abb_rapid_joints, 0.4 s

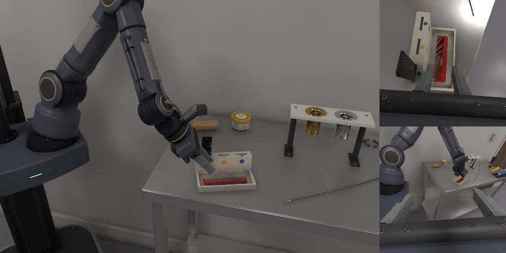R joints 22 17 20 95 45 88 52, 402 -98 333, -20 94 -29, 91 28 30, 110. L joints 30 25 10 109 -91 44 110, 463 482 75, 26 56 -79, 90 -43 -1, 33. Torso joints 512. Camera 1117 50 648, -75 43 -50, 50 87 0
T_ROB_R: MoveAbsJ [21.7,17.1,20.4,95.2,45.4,88.1,51.6], vmax, fine, tool0;
T_ROB_R: g_MoveTo 110.0;
T_ROB_L: MoveAbsJ [29.7,25.2,10.5,109.1,-90.7,43.9,110.4], vmax, fine, tool0;
T_ROB_L: g_MoveTo 32.9;
Set_torso [511.7];

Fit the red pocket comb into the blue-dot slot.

T_ROB_L: MoveAbsJ [29.7,26.1,9.8,109.8,-93.6,43.4,113.5], vmax, fine, tool0;
